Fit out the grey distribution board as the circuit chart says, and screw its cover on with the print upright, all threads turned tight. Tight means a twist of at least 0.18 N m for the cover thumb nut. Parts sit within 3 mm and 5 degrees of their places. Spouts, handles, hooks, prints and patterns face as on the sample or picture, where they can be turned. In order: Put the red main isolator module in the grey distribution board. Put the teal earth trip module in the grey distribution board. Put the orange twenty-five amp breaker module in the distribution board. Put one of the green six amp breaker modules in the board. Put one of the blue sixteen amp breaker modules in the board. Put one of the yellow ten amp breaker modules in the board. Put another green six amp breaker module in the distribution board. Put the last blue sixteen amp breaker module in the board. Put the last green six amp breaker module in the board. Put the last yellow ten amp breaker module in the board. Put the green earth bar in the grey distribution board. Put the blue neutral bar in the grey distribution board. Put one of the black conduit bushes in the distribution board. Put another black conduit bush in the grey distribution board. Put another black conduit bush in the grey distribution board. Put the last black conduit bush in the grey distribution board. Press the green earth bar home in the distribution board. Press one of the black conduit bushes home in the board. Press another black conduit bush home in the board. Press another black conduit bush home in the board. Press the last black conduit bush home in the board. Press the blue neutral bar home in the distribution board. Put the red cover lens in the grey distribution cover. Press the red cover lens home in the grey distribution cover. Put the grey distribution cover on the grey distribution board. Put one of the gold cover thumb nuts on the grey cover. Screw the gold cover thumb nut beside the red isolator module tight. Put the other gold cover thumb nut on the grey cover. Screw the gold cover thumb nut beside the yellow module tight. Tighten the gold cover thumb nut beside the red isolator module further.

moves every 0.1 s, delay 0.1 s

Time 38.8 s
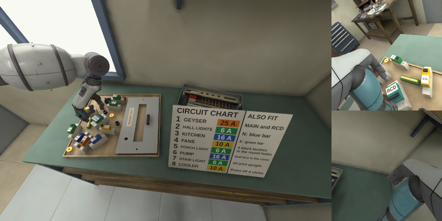C552 R643555305499600500556500583119t521486652i530630654m506630655e663512172 L413630345501600500558500582046t521488653i522396655m509446592e355541295 E503552

hold
hold
L500506500t500497500i500502500
L500513501t500493500i500505500
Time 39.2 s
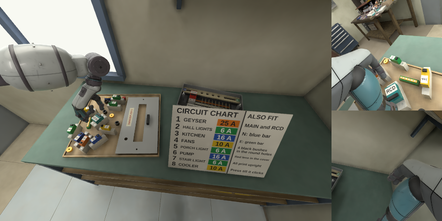C552 R643555305499600500556500583119t521486652i530630654m506630655e663512172 L412630345501600499558500581046t521488653i522396655m509446592e355542295 E503552

L500518501501500500500t500491500i500508500
L501518501t500489500i500510500
L500514500t500490500i501511500
L500508499t500491500i500507500
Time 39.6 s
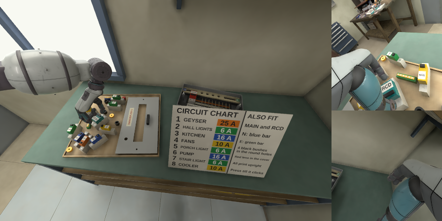C552 R643555305500600500556500583119t521486652i530630654m506630655e663512172 L412637345501600500558500581032t521478653i522405655m509446592e356544296 E503552

L500504499t500498499i500505499
L500501500t501493498i501509498m500500497
Lt501488497i502515497m500501496
Lt501486497i502515497m500500496
